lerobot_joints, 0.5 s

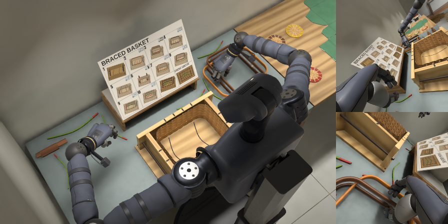R joints 54 56 -72 68 116 -68 -93, 513 -345 818, 0 0 -100, 1 100 0, 34, tips 15 22 124, 23 71 125, 6 71 125, -10 40 66, -22 39 59. L joints 85 90 -95 110 137 -48 -69, 439 315 1023, 13 -28 -95, -39 87 -31, 14, tips 15 -32 125, 24 -61 125, 6 -61 125, -10 -40 66, -22 -39 60. Torso joints 730. Base. Camera -268 555 2410, 42 -31 -86, -59 -81 0
{"right_j1.pos": 54.1, "right_j2.pos": 55.9, "right_j3.pos": -72.4, "right_j4.pos": 67.9, "right_j5.pos": 115.9, "right_j6.pos": -67.9, "right_j7.pos": -92.8, "right_grip.pos": 35, "right_thumb_x.pos": 14.8, "right_thumb_y.pos": 22.4, "right_thumb_z.pos": 124.0, "right_index_x.pos": 23.5, "right_index_y.pos": 71.0, "right_index_z.pos": 125.4, "right_middle_x.pos": 5.9, "right_middle_y.pos": 71.2, "right_middle_z.pos": 125.1, "right_ring_x.pos": -10.0, "right_ring_y.pos": 40.4, "right_ring_z.pos": 66.3, "right_little_x.pos": -21.6, "right_little_y.pos": 39.4, "right_little_z.pos": 59.4, "left_j1.pos": 84.9, "left_j2.pos": 89.6, "left_j3.pos": -94.7, "left_j4.pos": 109.9, "left_j5.pos": 137.0, "left_j6.pos": -48.2, "left_j7.pos": -68.8, "left_grip.pos": 15, "left_thumb_x.pos": 15.1, "left_thumb_y.pos": -32.3, "left_thumb_z.pos": 124.7, "left_index_x.pos": 23.5, "left_index_y.pos": -61.2, "left_index_z.pos": 125.4, "left_middle_x.pos": 6.5, "left_middle_y.pos": -61.4, "left_middle_z.pos": 125.1, "left_ring_x.pos": -10.1, "left_ring_y.pos": -39.7, "left_ring_z.pos": 65.6, "left_little_x.pos": -21.7, "left_little_y.pos": -38.8, "left_little_z.pos": 59.9, "t1.pos": 730.5, "forward.pos": 0.0, "left.pos": 0.0, "turn_left.pos": 0.0}

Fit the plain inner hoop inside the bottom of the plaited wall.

{"right_j1.pos": 54.2, "right_j2.pos": 56.0, "right_j3.pos": -72.4, "right_j4.pos": 68.0, "right_j5.pos": 115.9, "right_j6.pos": -67.9, "right_j7.pos": -92.7, "right_grip.pos": 26, "right_thumb_x.pos": 14.8, "right_thumb_y.pos": 26.4, "right_thumb_z.pos": 124.0, "right_index_x.pos": 23.5, "right_index_y.pos": 66.1, "right_index_z.pos": 125.4, "right_middle_x.pos": 5.9, "right_middle_y.pos": 65.5, "right_middle_z.pos": 125.1, "right_ring_x.pos": -10.1, "right_ring_y.pos": 40.7, "right_ring_z.pos": 65.6, "right_little_x.pos": -21.4, "right_little_y.pos": 39.5, "right_little_z.pos": 59.4, "left_j1.pos": 84.9, "left_j2.pos": 89.5, "left_j3.pos": -94.7, "left_j4.pos": 109.9, "left_j5.pos": 137.0, "left_j6.pos": -48.2, "left_j7.pos": -68.8, "left_grip.pos": 15, "left_thumb_x.pos": 15.1, "left_thumb_y.pos": -31.7, "left_thumb_z.pos": 124.7, "left_index_x.pos": 23.5, "left_index_y.pos": -61.9, "left_index_z.pos": 125.1, "left_middle_x.pos": 6.5, "left_middle_y.pos": -61.5, "left_middle_z.pos": 125.1, "left_ring_x.pos": -10.0, "left_ring_y.pos": -39.8, "left_ring_z.pos": 65.5, "left_little_x.pos": -21.4, "left_little_y.pos": -38.8, "left_little_z.pos": 60.0, "t1.pos": 730.5, "forward.pos": 0.2, "left.pos": 0.0, "turn_left.pos": 0.0}
